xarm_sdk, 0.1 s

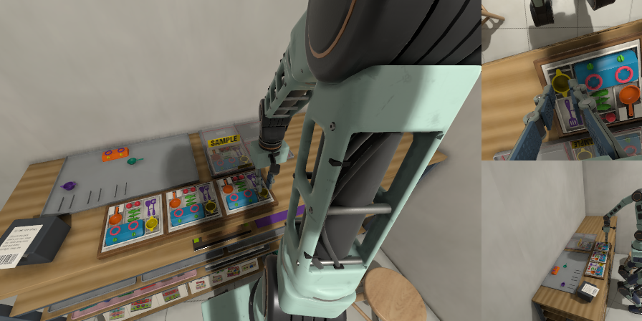R 357 -103 81, 0 0 -100, 1 100 0, 24. Base. Camera -3 108 603, 67 -23 -70, -33 -94 0
arm.set_servo_cartesian([357.4, -103.2, 80.9, -179.8, 0.3, 179.4])
arm.set_gripper_position(151)
base.move(0.0, 0.0, 0.0)

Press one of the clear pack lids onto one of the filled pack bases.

arm.set_servo_cartesian([357.3, -103.1, 80.5, -179.9, 0.1, 179.4])
base.move(0.0, 0.2, 0.0)
